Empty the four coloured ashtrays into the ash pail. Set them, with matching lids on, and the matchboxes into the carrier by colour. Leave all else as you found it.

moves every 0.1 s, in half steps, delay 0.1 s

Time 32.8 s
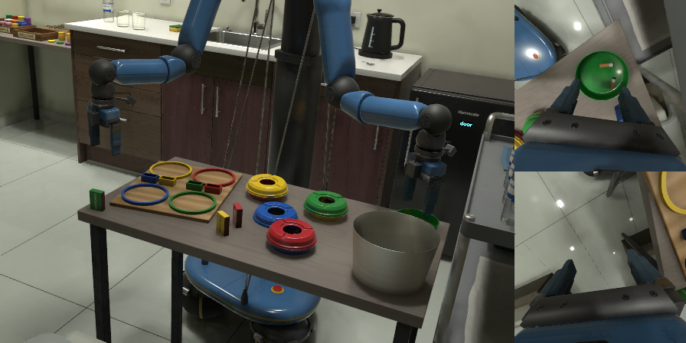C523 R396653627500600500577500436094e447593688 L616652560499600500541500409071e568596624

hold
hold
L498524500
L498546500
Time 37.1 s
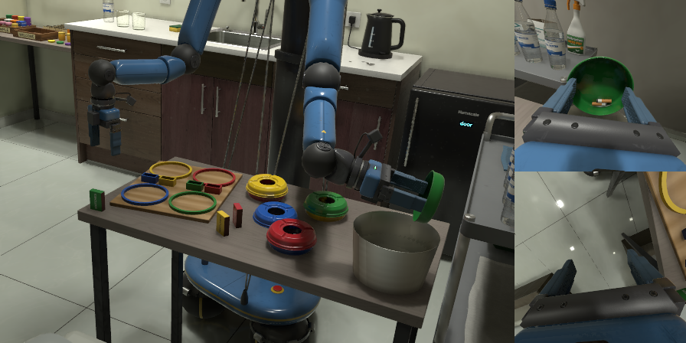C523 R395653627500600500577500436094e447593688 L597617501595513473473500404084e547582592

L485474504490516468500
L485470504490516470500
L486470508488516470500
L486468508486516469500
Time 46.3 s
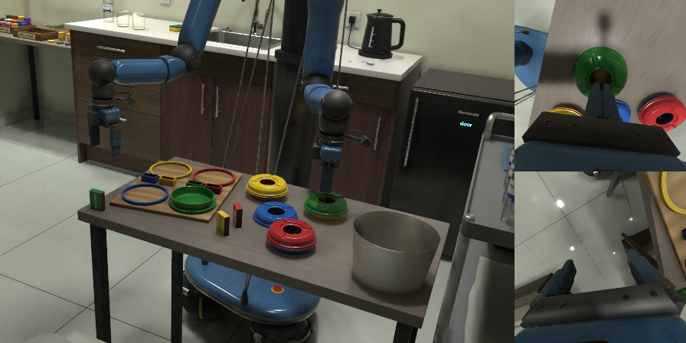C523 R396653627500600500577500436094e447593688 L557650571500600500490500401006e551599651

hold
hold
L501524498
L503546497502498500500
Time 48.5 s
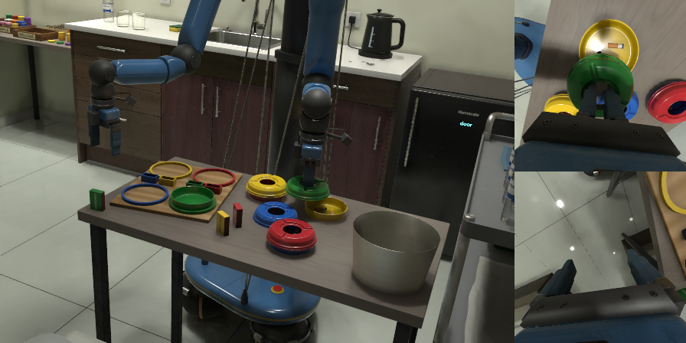C523 R395653627500600500577500436094e447593688 L539650575501600500490500400018e553599653

L397496508
L398498504
L396498498
L397500493
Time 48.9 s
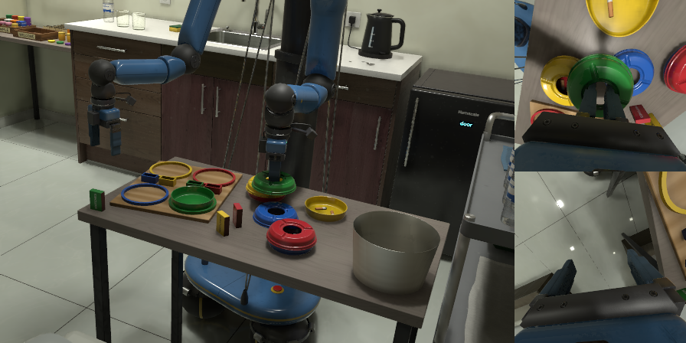C523 R396653627500600500577500436094e447593688 L517649577501600500490500400018e552600645

L399500491
L398498487
L398500481
L399502476
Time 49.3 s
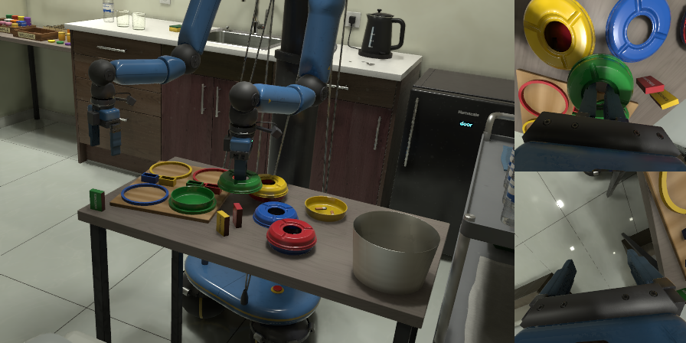C523 R395653627500600500577500436094e447593688 L494649574501600500490500400018e542598634

L402504474
L408506472
L430510477
L457512484
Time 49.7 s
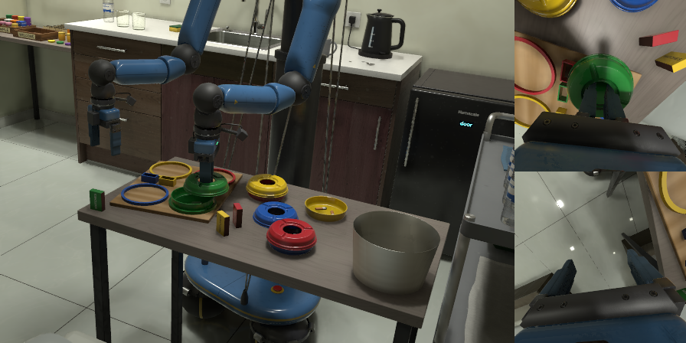C523 R395653627500600500577500436094e447593688 L473651569501600501490501400018e529594623

L482508492
L495500497499500502500
hold
hold
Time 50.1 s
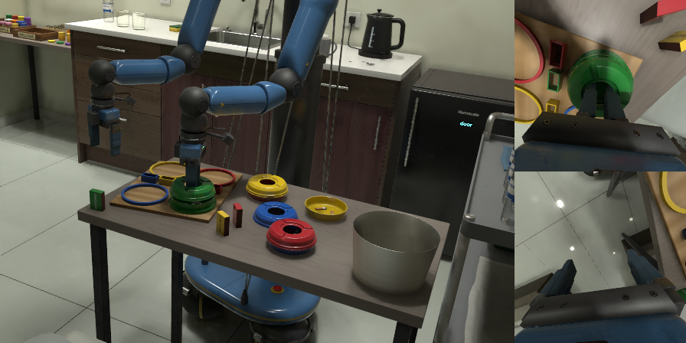C523 R395653627500600500577500436094e447593688 L469653567500600500490500400018e527593622

hold
hold
L500508500
L500516502
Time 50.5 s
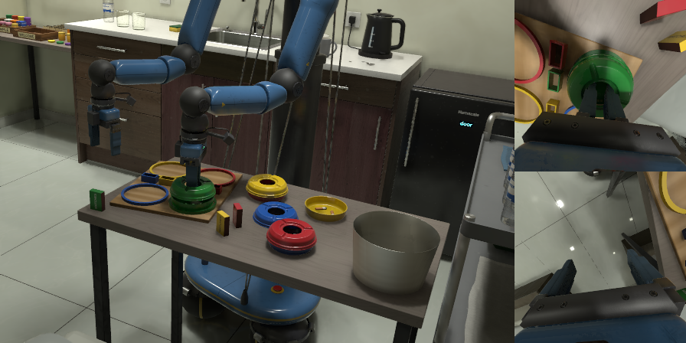C523 R395653627500600500577500436094e447593688 L469654567500600500490500400018e527593622

L500516502
L500512502500500500495
L500508500
hold
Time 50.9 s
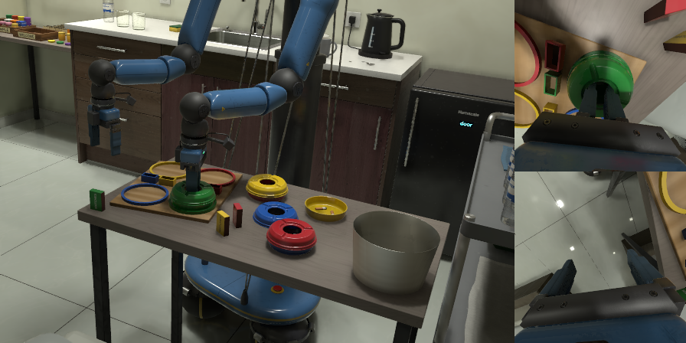C523 R395653627500600500577500436094e447593688 L469657567500600500490500400018e527593622

L500500500
hold
hold
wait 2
L500492500
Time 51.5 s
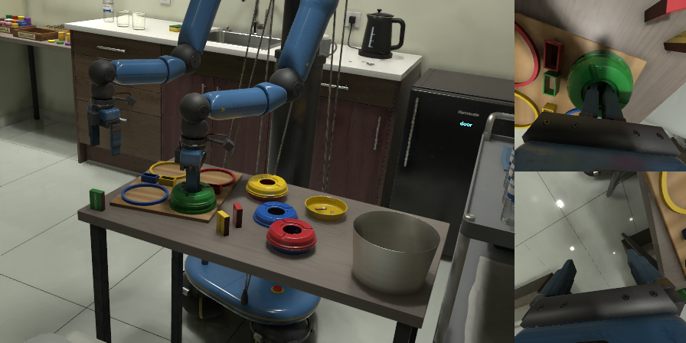C523 R395653627500600500577500436094e447593688 L469657567500600500490500400013e527593622

L500480500
L500470500
L506466500500500500540
L532468502500500500540
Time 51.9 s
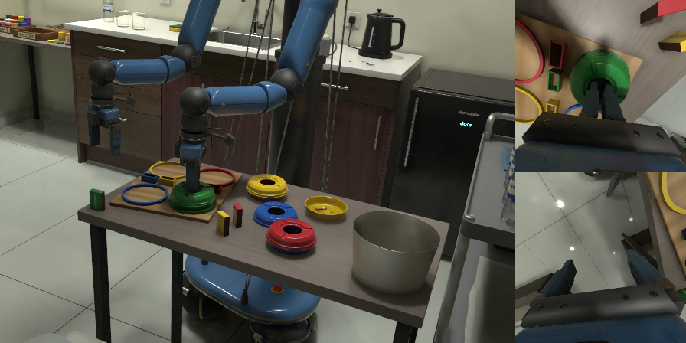C523 R395653627500600500577500436094e447593688 L469651567500600500490500400013e527593622

L561474503500500500540
L583482503500500500540
L596490504500500500540
L600494505500500500530
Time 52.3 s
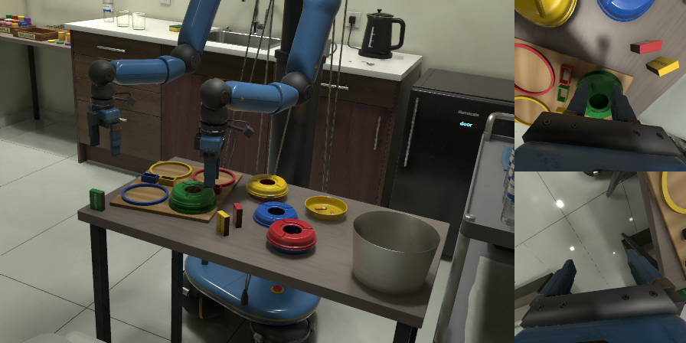C523 R395653627500600500577500436094e447593688 L487647568500600500490500400056e538597629

L599498506
L599500506
L600500503
L600500503
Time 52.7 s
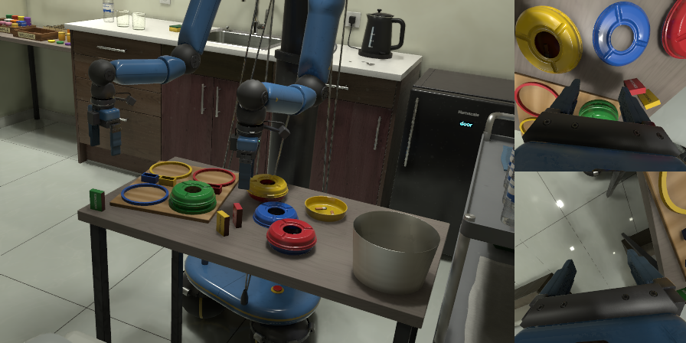C523 R395653627500600500577500436094e447593688 L509646569499600500490500400071e548599638

L598500504
L599500506
L600502505
L600504503
